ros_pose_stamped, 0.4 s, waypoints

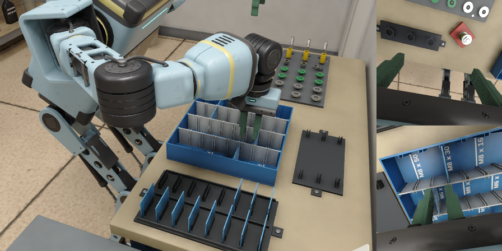R 508 -209 94, 0 -1 -100, -100 1 0, 20. L 420 260 245, -1 0 -100, 0 -100 0, 110. Base. Camera 605 -908 631, -27 75 -60, 94 34 0
right_pose: {position: {x: 0.5082, y: -0.2089, z: 0.0937}, orientation: {x: 0.704, y: -0.710, z: 0.001, w: 0.003}}
right_gripper: {position: 0.0197}
left_pose: {position: {x: 0.4195, y: 0.2604, z: 0.2450}, orientation: {x: -1.000, y: -0.001, z: 0.003, w: 0.001}}
left_gripper: {position: 0.1100}
base: {forward: 0.0000, left: 0.0000, turn_left: 0.000}

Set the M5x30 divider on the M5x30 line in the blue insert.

right_pose: {position: {x: 0.5227, y: -0.3599, z: 0.0790}, orientation: {x: 0.704, y: -0.710, z: 0.001, w: 0.003}}
left_pose: {position: {x: 0.4195, y: 0.2604, z: 0.2451}, orientation: {x: -1.000, y: -0.001, z: 0.003, w: 0.001}}
base: {forward: 0.0001, left: 0.0000, turn_left: 0.000}
